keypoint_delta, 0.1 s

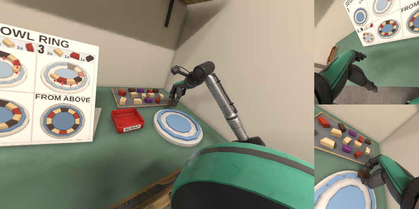R 150 229 497, 0 100 0, -21 0 98, 22, tips 15 28 124, 24 64 125, 6 65 125, -10 41 56, -22 42 51. L -321 190 -25, 0 100 0, 78 0 -63, 96, tips 15 12 123, 21 -106 124, 4 -106 125, -13 -107 122, -28 -104 102. Base. Head -52 18. Camera 314, 12 48 87, 97 -25 0

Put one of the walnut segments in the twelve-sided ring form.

R503510485500501513498501481t501511497i499494498m500494498r500500500l500500501 L500500500500500500500501500 B500500500
